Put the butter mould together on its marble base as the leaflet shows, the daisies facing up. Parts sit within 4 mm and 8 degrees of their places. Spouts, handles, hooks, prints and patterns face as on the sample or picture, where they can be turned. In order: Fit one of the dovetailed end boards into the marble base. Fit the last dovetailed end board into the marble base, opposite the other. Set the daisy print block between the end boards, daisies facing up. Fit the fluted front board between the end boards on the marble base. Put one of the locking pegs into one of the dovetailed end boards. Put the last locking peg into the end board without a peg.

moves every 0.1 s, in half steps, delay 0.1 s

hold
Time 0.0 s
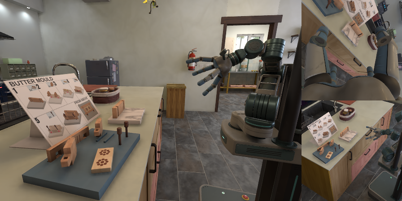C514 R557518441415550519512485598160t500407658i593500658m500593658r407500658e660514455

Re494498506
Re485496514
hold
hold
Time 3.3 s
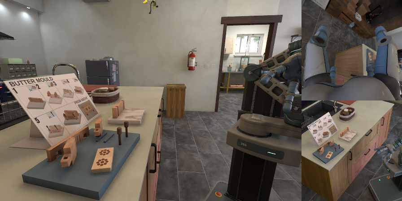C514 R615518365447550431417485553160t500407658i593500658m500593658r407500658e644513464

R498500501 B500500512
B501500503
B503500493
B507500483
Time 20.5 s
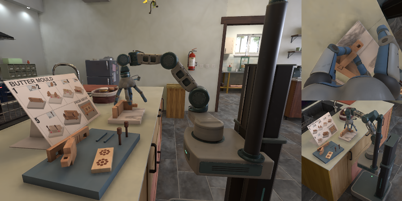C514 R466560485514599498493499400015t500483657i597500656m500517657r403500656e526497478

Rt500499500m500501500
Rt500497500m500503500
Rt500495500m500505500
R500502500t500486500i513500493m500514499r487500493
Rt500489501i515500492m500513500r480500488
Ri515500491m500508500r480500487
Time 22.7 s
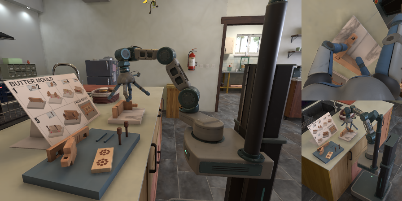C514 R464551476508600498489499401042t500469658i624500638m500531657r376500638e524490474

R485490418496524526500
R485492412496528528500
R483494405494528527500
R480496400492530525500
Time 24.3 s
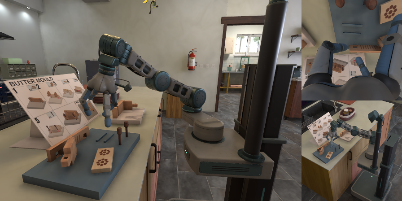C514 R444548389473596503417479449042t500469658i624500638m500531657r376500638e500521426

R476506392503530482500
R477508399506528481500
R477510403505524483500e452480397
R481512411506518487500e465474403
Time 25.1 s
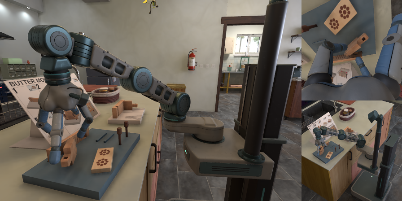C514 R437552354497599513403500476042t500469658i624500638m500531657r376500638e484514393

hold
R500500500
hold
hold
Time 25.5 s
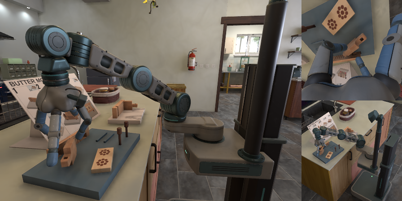C514 R436552354497599513403500476042t500469658i624500638m500531657r376500638e485514393

hold
hold
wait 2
R499518502e501498509
R499536502502500501500e499502510
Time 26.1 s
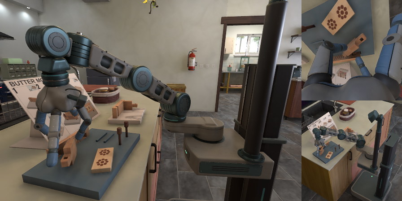C514 R436554354496599513403500476042t500469658i624500638m500531657r376500638e485514394

R499542504
R499536502
R499522502
hold
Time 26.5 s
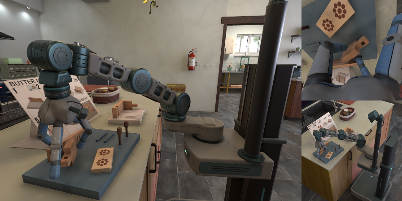C514 R436561354496599514403499476042t500469658i624500638m500531657r376500638e484516395

hold
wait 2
Rt500506500m500495500
hold
Rt500506500m500495500
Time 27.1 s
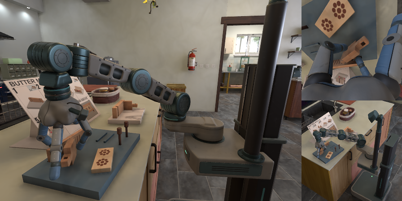C514 R436561354496599514403500476035t500474658i624500638m500527657r376500638e484516395

Rt500506500m500495500
Rt500506500m500495500
Rt500506500m500495500
Rt500506500m500495500
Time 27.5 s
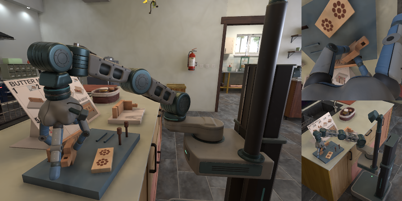C514 R436561354496599514403500476022t500481658i624500638m500522657r376500638e484516395

Rt500506500m500495500
Rt500506500m500495500
Rt500504497m500494497
Rt500511493i497500503m500482490r503500503
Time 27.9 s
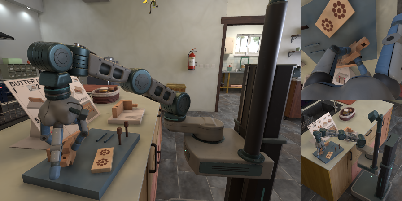C514 R436561354496599514403500476016t500485659i624500638m500520658r376500638e484516395

R500502500t500518488i494500506m500471481r506500506
R501492502t500520488i493500506m500470480r507500506
R501474504i492500506r508500506
R506462523499494504500i493500506m500471481r507500506
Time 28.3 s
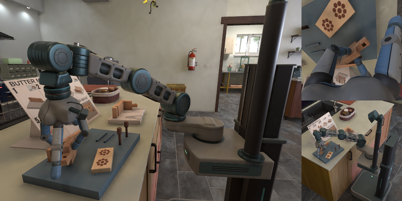C514 R436559355496599514403500476013t500486657i617500644m500518657r383500644e484515395

R517460555495486509500i493500505r507500505
R523462589493476517500i493500505r507500505
R527466604489466522500
R529472605491458522500i495500503r505500503
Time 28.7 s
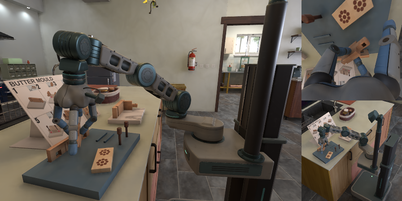C514 R439552368485598509407489464013t500486657i610500650m500518657r390500650e488512407

R530476606494456519500
R530478606499458516500i496500502r504500502
R530480606502458513500i496500502r504500502e563502588
R528480607505458510500i496500502r504500502e564500584
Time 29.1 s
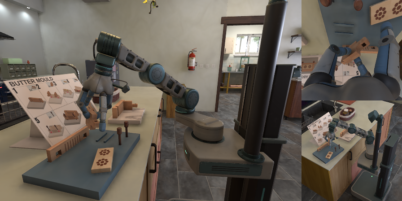C514 R446546392468595498429474435013t500486657i604500653m500518657r396500653e503513435

R527482609508458507500i496500502r504500502e566496579
R526484606510460503500i496500502r504500502e565484574
R527484604513460500500e557472568
R527484604514460494500i497500501r503500501e554460563
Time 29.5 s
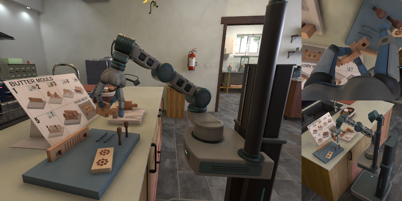C514 R451542415465594494453477415013t500486657i600500655m500518657r400500655e517510450

R525486604516460490500e551456558
R526486606517460486500e549450553
R526490606518460482500e535444548
R523494601517464480500
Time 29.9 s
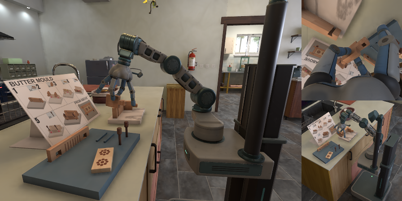C514 R457540437476597496478491403013t500486657i598500655m500518657r402500655e526500462

R521500594514472483500
R517508574510482488500
R511518545506492494500e510504516
R505520518503496497500
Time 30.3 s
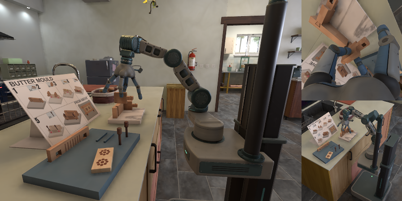C514 R461541453485599500493499400013t500486657i598500655m500518657r402500655e529495468

R503510505
R499502502
hold
R500500500
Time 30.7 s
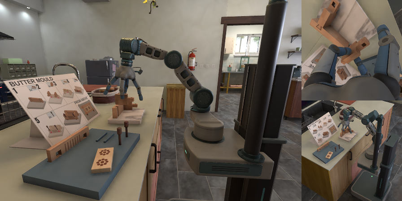C514 R461543454485599501493500400013t500486657i598500655m500518657r402500655e529496468

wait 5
R500504500496500499500
R499510498492500498500
R498512499492500500500
R500512500
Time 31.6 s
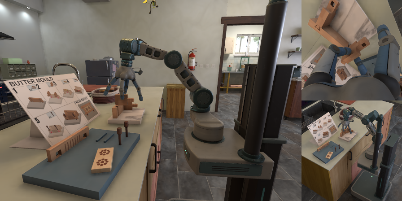C514 R461544453486599497493496400013t500486657i598500655m500518657r402500655e529496469

R502510501500500500500
R501510498t500518489i499500501m500470480r501500501e506510495
R498512499
R500510500
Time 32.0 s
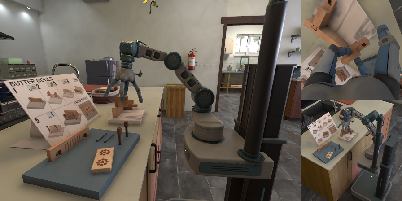C514 R461547453486599497493496400013t500486657i598500656m500518657r402500656e530499469

R500508500
hold
hold
hold
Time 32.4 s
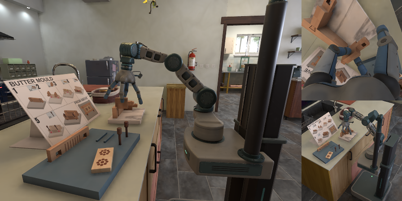C514 R461548453486599497493496400013t500485657i597500656m500518657r403500656e530500469

R498514499
R500530500
R500542500
R500546500e504546495
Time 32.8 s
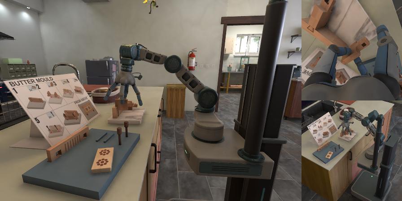C514 R461552453486599497493496400013t500485657i597500656m500518657r403500656e529505469

R500544500e504544495
R500534500e501536496
R500518500
R500506500
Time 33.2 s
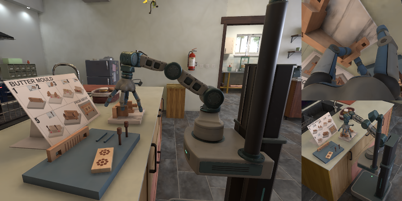C514 R461561453486599497493496400013t500485657i597500656m500518657r403500656e529512468

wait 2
Rt500510495m500484491
R500502500t500500501m500501500
Rt500498500m500502500
Rt500496500m500504500
Rt500488500i508500496m500510500r492500496
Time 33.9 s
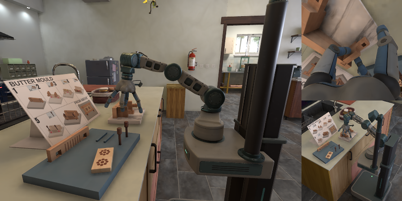C514 R461561453486599497493496400018t500483657i597500656m500520657r403500656e529512468

Rt500479499i515500491m500524500r485500491
Rt500478500i519500488m500524500r481500488
Rt500481500i517500488m500517500r483500488
Ri512500491r488500491
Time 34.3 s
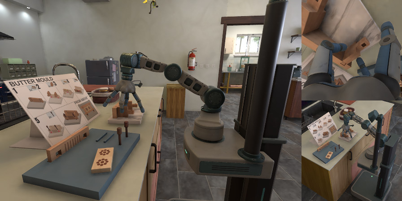C514 R461561453486599497493496400061t500461657i612500647m500542657r388500647e529512468

Ri509500493r491500493
hold
hold
R500490500i501500499r499500499
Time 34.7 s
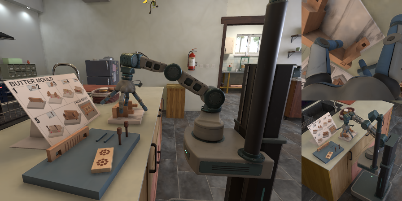C514 R461561453486599497493496400073t500454657i623500639m500546657r377500639e529512468

R500474500
R500454492499502502500
R501436475499506504500
R503432451495516509500
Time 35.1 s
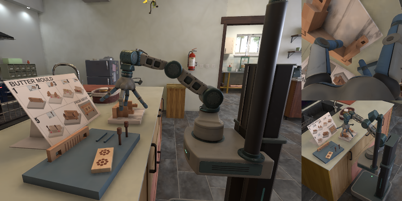C514 R461554452485599496492495400073t500454657i624500638m500546657r376500638e531505467

R502442425491526514500
R503456409488534517500
R504470399486538517500
R503482396486540512500
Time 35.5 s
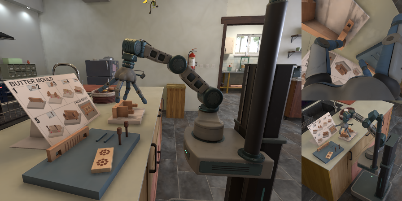C514 R461543436474596494473487405073t500454657i624500638m500546657r376500638e535504458

R503488394484540510500
R501494394486538506500e483530447
R503500394485538502500e468524453
R499504395486538498500e456518453
